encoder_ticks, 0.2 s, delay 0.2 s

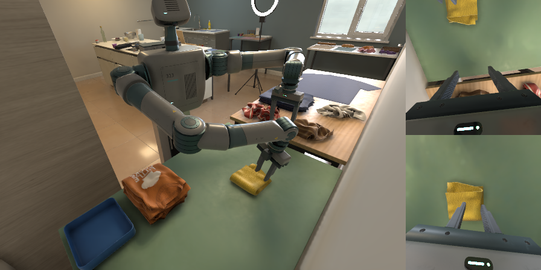R joints 80 -8 -92 67 89 -90 -13, 558 158 74, -16 -5 -98, 99 -3 -16, 46. L joints 89 74 -85 131 92 -94 -18, 434 384 203, 0 1 -100, -97 -26 0, 90. Torso joints 686. Base. Camera 936 -346 699, -72 40 -57, 51 86 -4
2955,1957,997,2814,3063,1019,1897,46,3065,2891,1082,3538,3098,979,1843,90,686,0,0,2048

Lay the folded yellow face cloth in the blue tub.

2941,1955,1003,2763,3070,1015,1706,46,3065,2892,1082,3538,3098,979,1843,90,686,0,0,2048
